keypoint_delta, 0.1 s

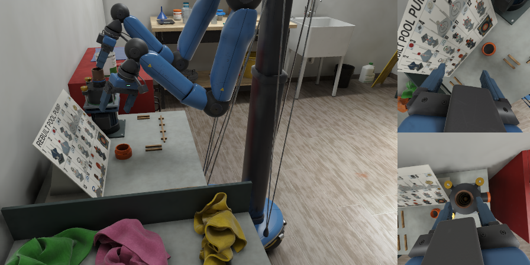R -419 391 1262, -46 88 -12, -26 0 97, 58. L -290 459 955, -42 91 -3, 70 34 62, 86. Base. Camera 724, 1 50 86, 100 -1 0

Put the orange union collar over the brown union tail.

R543515510499499500499499500 L488533517503495520532521484 B500500500
